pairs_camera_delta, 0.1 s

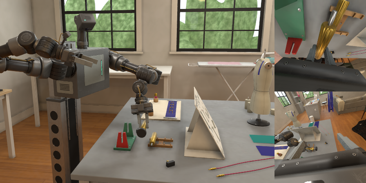R -194 -125 1185, 95 31 3, -3 20 -98, 110. L 35 184 1441, 9 96 -26, 97 -14 -19, 27. Camera 1326, -1 -98 -22

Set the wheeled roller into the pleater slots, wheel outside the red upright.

R: position x=-1 y=+0 z=+0 | L: position x=-56 y=-18 z=+3 rotation rx=+1.3 ry=-1.6 rz=+7.2 grip=-11
